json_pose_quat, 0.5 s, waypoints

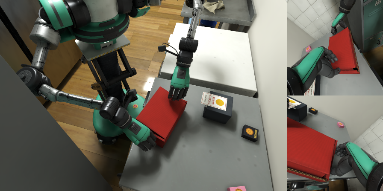R 609 -123 50, 0 22 -98, 95 31 7, 56, tips 15 11 125, 21 82 126, 4 82 125, -12 83 122, -28 84 109. L 523 79 117, -10 -5 -99, -72 70 4, 26, tips 15 -27 124, 21 -67 126, 4 -67 125, -12 -68 122, -28 -70 109. Base. Camera 846 -299 720, -50 35 -79, 57 82 0
{"right": {"position": [0.609, -0.123, 0.050], "rotation": [0.063, -0.579, -0.808, -0.091], "gripper": 0.056, "thumb": [0.015, 0.011, 0.125], "index": [0.021, 0.082, 0.126], "middle": [0.004, 0.082, 0.125], "ring": [-0.012, 0.083, 0.122], "little": [-0.028, 0.084, 0.109]}, "left": {"position": [0.523, 0.079, 0.117], "rotation": [0.057, 0.390, -0.919, 0.003], "gripper": 0.026, "thumb": [0.015, -0.027, 0.124], "index": [0.021, -0.067, 0.126], "middle": [0.004, -0.067, 0.125], "ring": [-0.012, -0.068, 0.122], "little": [-0.028, -0.070, 0.109]}, "base": [0.000, 0.000, 0.000]}

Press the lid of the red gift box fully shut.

{"right": {"rotation": [0.058, -0.580, -0.807, -0.092], "index": [0.021, 0.082, 0.125], "middle": [0.004, 0.081, 0.126], "little": [-0.028, 0.085, 0.109]}, "left": {"position": [0.514, 0.070, 0.109], "rotation": [0.058, 0.415, -0.908, 0.005], "gripper": 0.027, "thumb": [0.015, -0.026, 0.124], "index": [0.022, -0.067, 0.125], "ring": [-0.013, -0.068, 0.122], "little": [-0.028, -0.071, 0.109]}}
